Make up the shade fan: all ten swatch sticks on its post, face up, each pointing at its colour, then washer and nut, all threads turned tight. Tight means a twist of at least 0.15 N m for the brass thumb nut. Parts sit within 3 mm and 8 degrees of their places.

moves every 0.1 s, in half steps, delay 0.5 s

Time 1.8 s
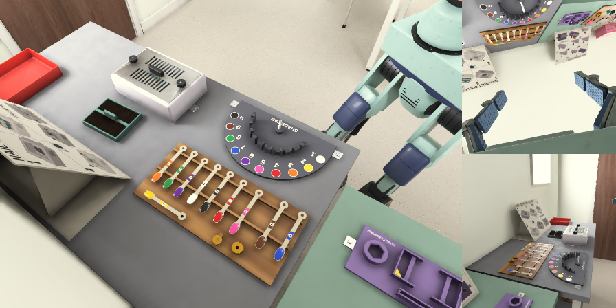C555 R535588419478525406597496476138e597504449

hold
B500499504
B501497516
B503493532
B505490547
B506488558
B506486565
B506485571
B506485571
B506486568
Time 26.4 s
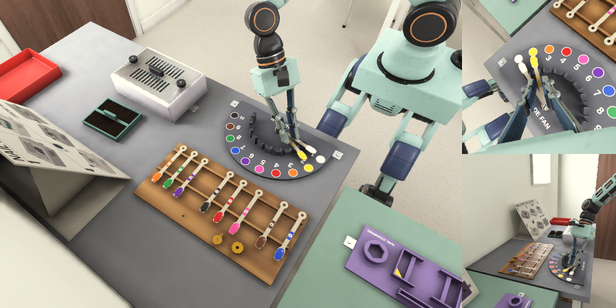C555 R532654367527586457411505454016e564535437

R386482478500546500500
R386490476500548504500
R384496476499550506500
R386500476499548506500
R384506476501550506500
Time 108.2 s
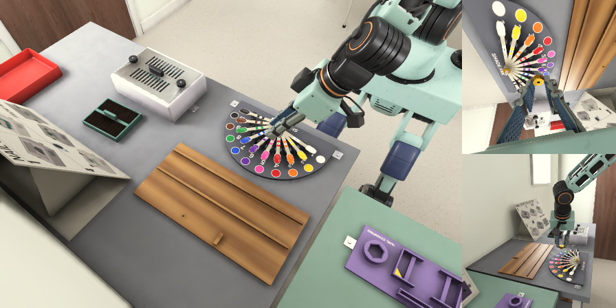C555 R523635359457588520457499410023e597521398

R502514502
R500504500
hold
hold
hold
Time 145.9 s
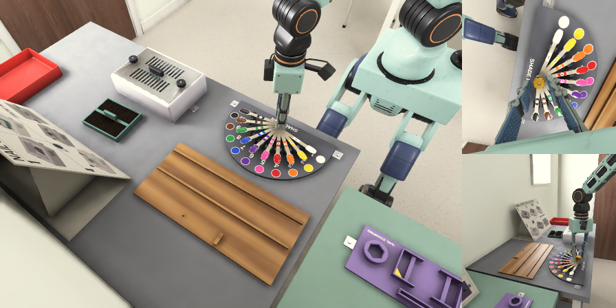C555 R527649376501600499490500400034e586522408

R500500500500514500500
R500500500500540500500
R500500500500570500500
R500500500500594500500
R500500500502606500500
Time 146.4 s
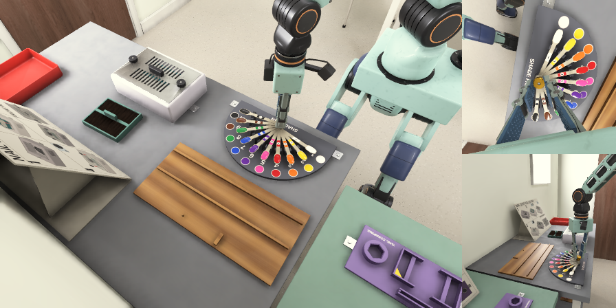C555 R527649376501600499491500400023e586522408

R500500500502608500500
R500500500502610500500
R500500500502610498500
R500500500502612498500
R500500500500612500500
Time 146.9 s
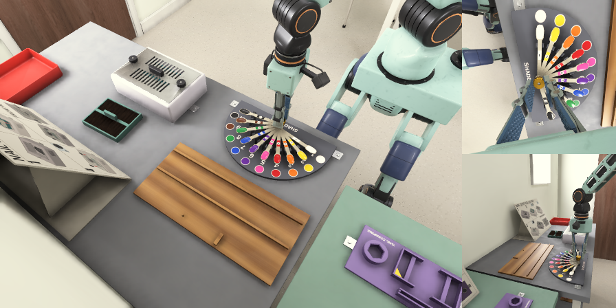C555 R527649376501600499445500416023e587522406

R500500500500612500500
R498500500500610498500
R498500500502610498500
R498500500502610498500
R498500500502612500500
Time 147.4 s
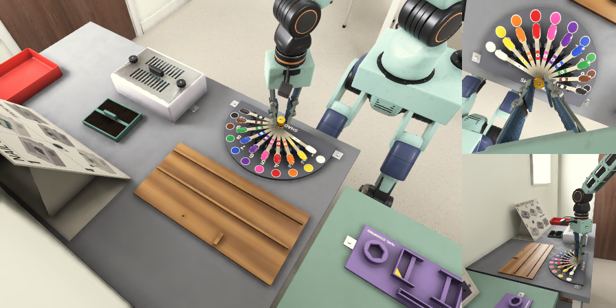C555 R527649376501600500400501503023e588522404

R498500500502612500500
R498500500502612500500
R498500500502612500500
R498500500502600500500
R498500500502582500500
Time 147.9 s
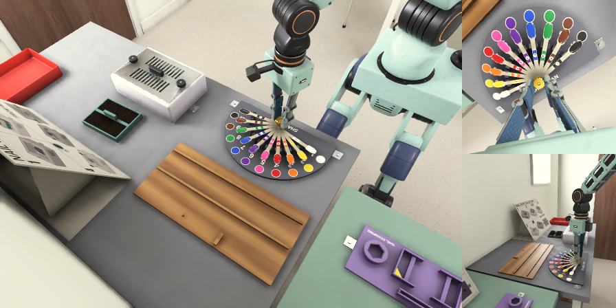C555 R527649376502600499452501588023e589523401

R498498500502568500500
R498498500502564500500
R498498500502564500500
R498498502502566498500
R500498502502566498500
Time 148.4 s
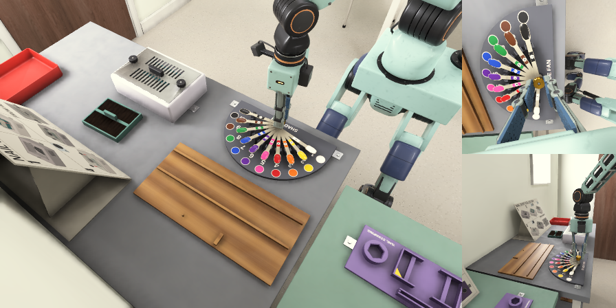C555 R527649376502600498550501587023e590523398

R500498500502564500500
R500498500502564500500
R500498502502566498500
R500500500502566498500
R500500498500486500500
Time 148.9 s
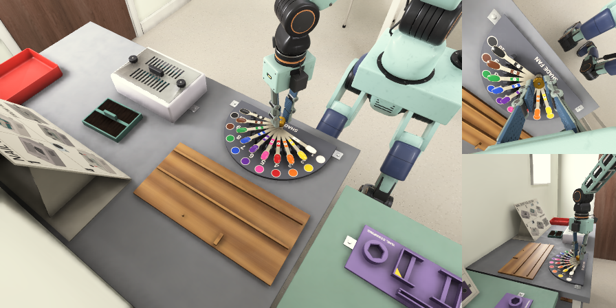C555 R527649376501600498591500541023e591523396

R500500500
hold
hold
hold
hold
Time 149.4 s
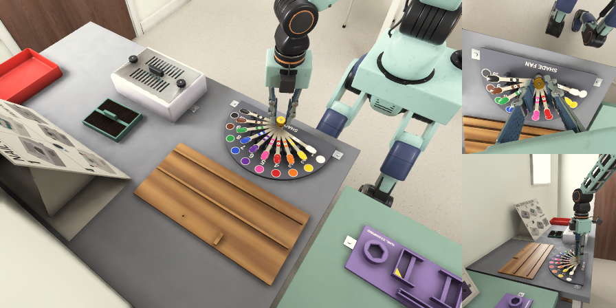C555 R527649376501600499599498483025e592523393

R500500500500514500500
R500500500500528500500
R500500500500536500500
R500500500500536500500
R500500500500524500500
hold
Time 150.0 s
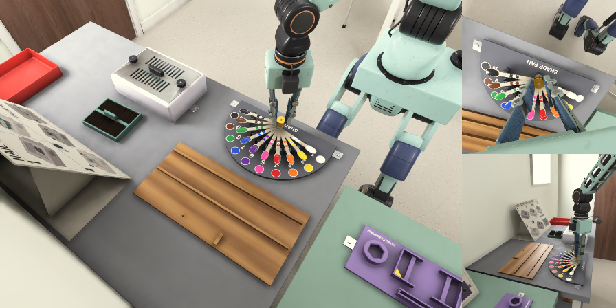C555 R527649376501600499600499501024e592523394

R500500500
hold
R500500500500502500540
R500500500500502500540
R500500500500502500540
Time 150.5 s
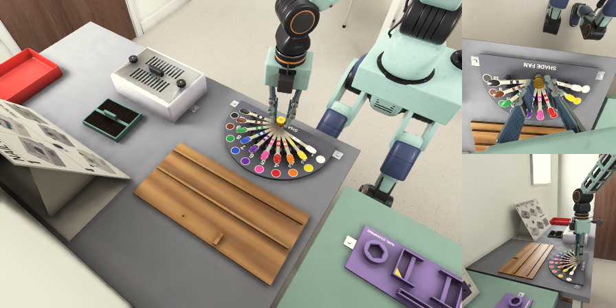C555 R527649376501600499597499477025e593523393

R500500500500500500538
hold
hold
hold
hold
R500498500
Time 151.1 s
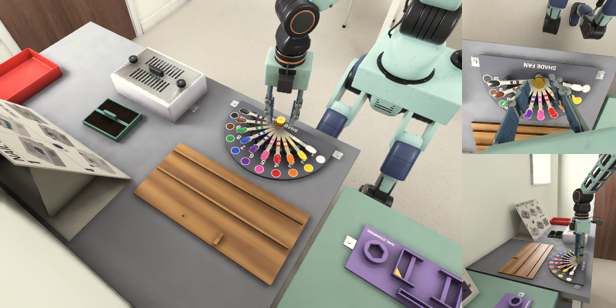C555 R527649376501600499597499477050e593523393

R500488500
R498472500
R484448500497500506500
R468430500494502513500
R446426500491502523500
R428432495486500531500
R416440496484500534500
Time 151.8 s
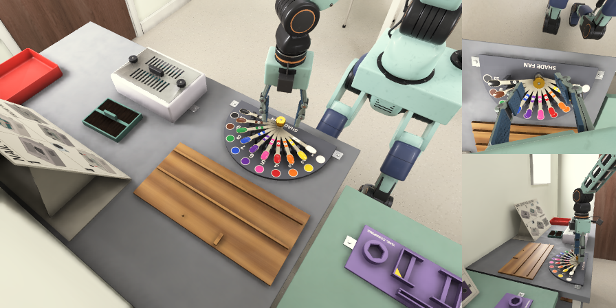C555 R527648376501600499597499477070e593523394

R416446496486500535500
R430452496488500529500
R448456498491500523500
R470466500494500515500
R488476499
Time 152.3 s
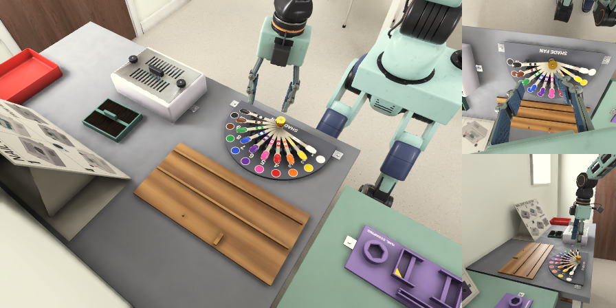C555 R516631375485598492596513476070e600519404

hold
R500496500
hold
hold
hold
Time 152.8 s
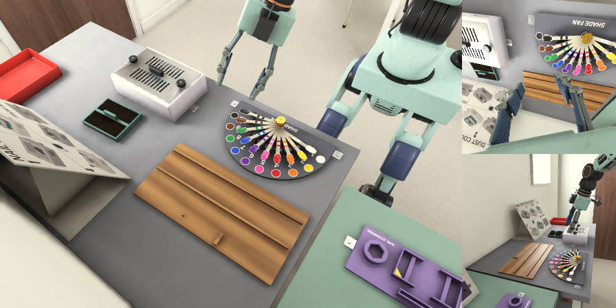C555 R500619375462591482591533474070e603518409

hold
hold
hold
hold
hold
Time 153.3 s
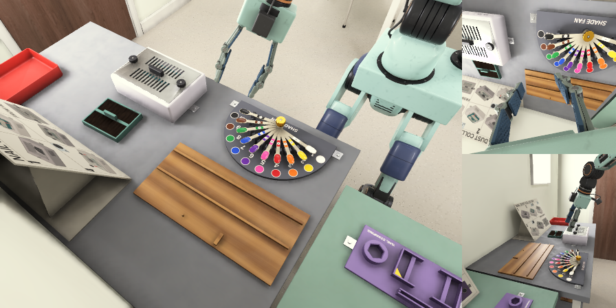C555 R500617375462591482591533474070e604518410

hold
hold
hold
hold
hold
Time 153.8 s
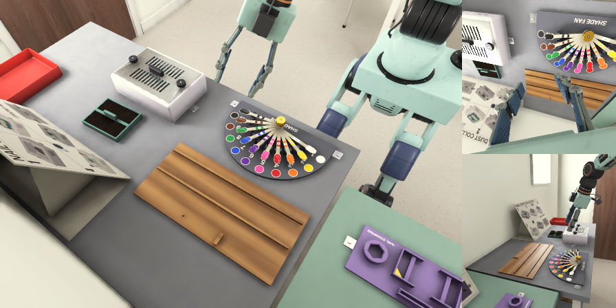C555 R500617375462591482591533473070e604518410

done
